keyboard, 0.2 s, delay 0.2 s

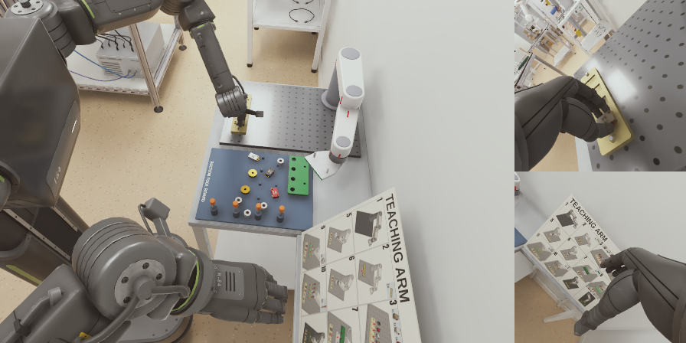R -12 452 112, 0 100 0, 100 0 7, 81, tips 13 -10 103, 18 89 104, 3 90 105, -11 90 102, -24 88 86. L -35 769 735, 0 100 2, -8 2 -100, 14, tips 13 -24 105, 20 -50 106, 5 -51 105, -8 -35 47, -18 -35 43. Base. Camera 807, 2 82 57, 100 -2 0

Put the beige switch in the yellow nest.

L> z6 thumb 0 3 0 index 1 -1 0 middle 0 -1 0
